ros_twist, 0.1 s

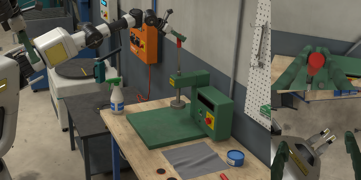R 356 -19 1660, -6 41 -91, 80 -53 -29, 124. L 613 995 1452, 58 58 -57, 71 -71 0, 17. Camera 1227 -984 2064, -38 82 -42, 91 42 -1

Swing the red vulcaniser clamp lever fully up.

right_twist: {linear: {x: 0.000, y: 0.001, z: 0.000}, angular: {x: 0.00, y: 0.00, z: 0.00}}
right_gripper: {position: 0.124}
left_twist: {linear: {x: 0.004, y: 0.001, z: -0.006}, angular: {x: -0.03, y: 0.00, z: 0.03}}
left_gripper: {position: 0.056}
